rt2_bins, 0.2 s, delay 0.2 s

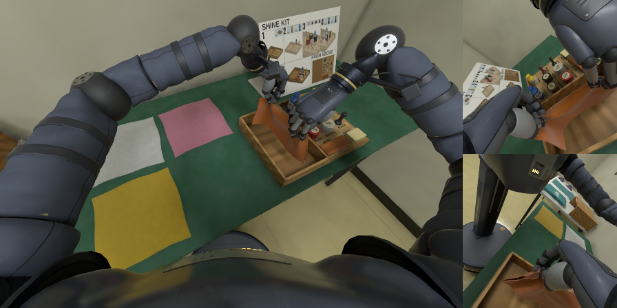R 396 -218 172, -1 2 -100, -40 92 2, 0, tips 9 53 118, 21 53 124, 3 61 126, -13 52 122, -28 53 109. L 546 -153 172, 1 -2 -100, -40 92 -2, 0, tips 16 -45 122, 20 -58 126, 4 -57 125, -12 -51 122, -27 -54 109. Base. Head -3 57. Camera 120 -4 526, 54 -3 -84, -5 -100 0

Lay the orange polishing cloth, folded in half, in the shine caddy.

0 129 128 123 128 128 128 255 128 128 128 128 128 128 128 128 128 128 128 128 128 128 128 128 129 124 128 128 128 255 128 128 128 128 128 128 128 128 128 128 128 128 128 128 128 128 128 128 128 128
